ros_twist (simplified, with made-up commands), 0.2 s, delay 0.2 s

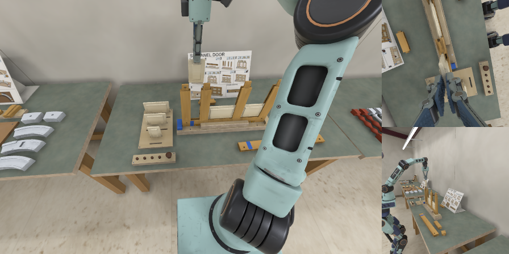R 539 65 450, 0 0 -100, -100 0 0, 6. Base. Camera -6 129 727, 61 -5 -79, -8 -100 0

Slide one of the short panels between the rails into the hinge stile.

twist: {linear: {x: 0.000, y: 0.000, z: -0.023}, angular: {x: 0.00, y: 0.00, z: 0.00}}
gripper: {position: 0.000}
cmd_vel: {linear: {x: 0.000, y: 0.000}, angular: {z: 0.00}}
